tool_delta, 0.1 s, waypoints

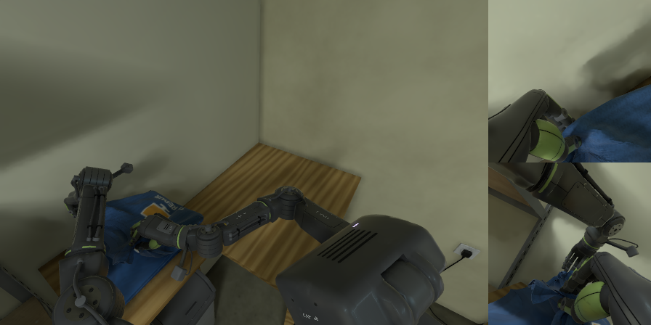R -314 562 383, -75 65 9, -61 -74 27, 2, tips 16 34 125, 21 51 126, 4 52 126, -12 49 122, -28 49 109. L -489 566 496, -14 99 -5, 85 9 -51, 3, tips 16 -33 125, 23 -51 126, 6 -51 126, -12 -48 122, -27 -48 110. Base. Camera 1745, -1 60 80, 100 2 0

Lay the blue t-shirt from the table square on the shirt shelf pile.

R532486530500498501498t503534484i497480491m500490494r500499499l500501500 L464499526497495500497t503467486i496519492m500510495r500501500l500499500 B499499500
